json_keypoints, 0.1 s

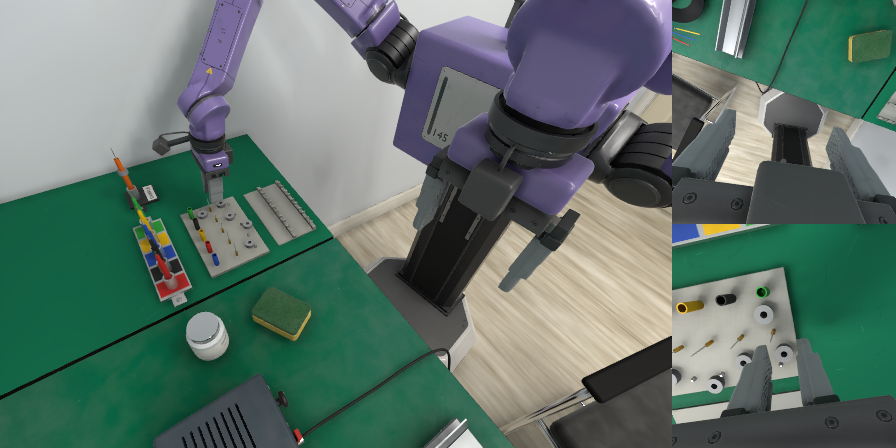R 467 -399 56, 12 -3 -99, -18 -98 1, 28. L 430 137 340, 0 0 -100, 0 -100 0, 94. Base. Camera 692 182 600, -51 -44 -74, -71 70 7
{"right": {"points": [452.9, -395.1, 174.8, 471.0, -375.3, 55.4, 462.6, -422.2, 55.9]}, "left": {"points": [430.3, 136.6, 460.5, 430.5, 79.6, 340.4, 430.5, 193.6, 340.5]}, "base": [0.0, 0.0, 0.000]}

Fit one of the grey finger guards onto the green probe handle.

{"right": {"points": [460.5, -396.2, 157.5, 464.1, -372.6, 37.6, 455.7, -419.5, 37.5]}, "left": {"points": [431.0, 137.1, 460.1, 431.0, 80.1, 340.1, 431.0, 194.1, 340.1]}, "base": [0.1, 0.0, 0.000]}
